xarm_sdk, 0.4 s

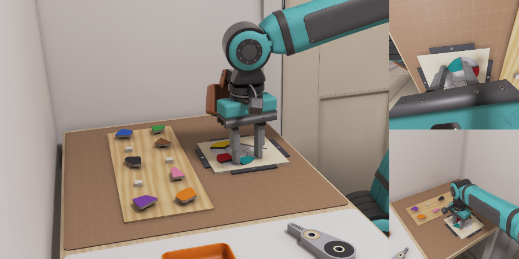R 289 -133 18, 0 0 -100, 97 -23 0, 39. Camera 895 640 457, -49 -79 -36, -84 54 -5
arm.set_servo_cartesian([288.9, -133.5, 17.6, -179.8, 0.3, 76.6])
arm.set_gripper_position(302)

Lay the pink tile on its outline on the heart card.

arm.set_servo_cartesian([290.8, -133.3, 27.3, -179.8, 0.3, 76.6])
arm.set_gripper_position(387)
